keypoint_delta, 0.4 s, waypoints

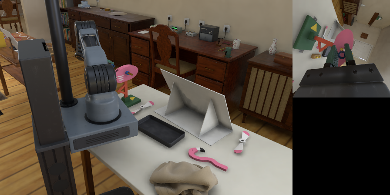R -210 544 1426, 92 38 -4, 38 -86 33, 21. Base. Camera 1556, 0 47 88, 100 -1 0

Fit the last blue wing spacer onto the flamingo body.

R499504495512474501495510488 B500500500
